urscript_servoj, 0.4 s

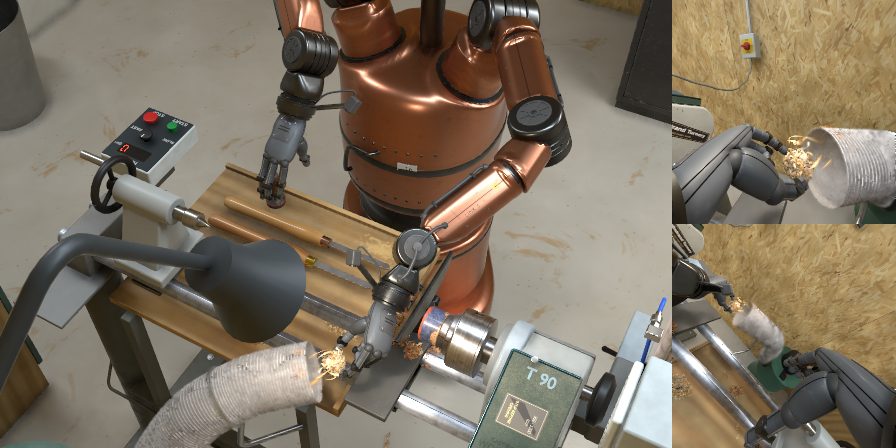R joints -18 38 13 87 117 -45 -117, 571 18 358, 0 0 -100, 100 0 0, 81, tips 13 -10 103, 18 89 104, 3 90 105, -11 90 102. L joints 37 74 54 68 -140 26 128, 759 218 208, 54 -52 -66, -75 -65 -10, 23, tips 13 -16 104, 13 -67 105, 5 -37 54, -8 -36 48. Torso joints 131. Camera 1360 607 1370, -55 -35 -76, -50 86 -4
servoj([-0.3195, 0.6701, 0.2321, 1.5248, 2.0389, -0.7866, -2.0349]) # right
rq_move(0) # right
set_thumb([0.013, -0.010, 0.103]) # right
set_index([0.018, 0.089, 0.104]) # right
set_middle([0.003, 0.090, 0.105]) # right
set_ring([-0.011, 0.090, 0.102]) # right
servoj([0.6378, 1.2932, 0.9471, 1.1922, -2.4383, 0.4495, 2.2304]) # left
rq_move(183) # left
set_thumb([0.013, -0.016, 0.104]) # left
set_index([0.013, -0.067, 0.105]) # left
set_middle([0.005, -0.037, 0.054]) # left
set_ring([-0.008, -0.036, 0.048]) # left
set_torso([0.131])

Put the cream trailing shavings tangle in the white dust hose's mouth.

servoj([0.5658, 1.3732, 0.9362, 1.0628, -2.4547, 0.4249, 2.2156]) # left
rq_move(230) # left
set_thumb([0.013, -0.023, 0.103]) # left
set_index([0.013, -0.060, 0.105]) # left
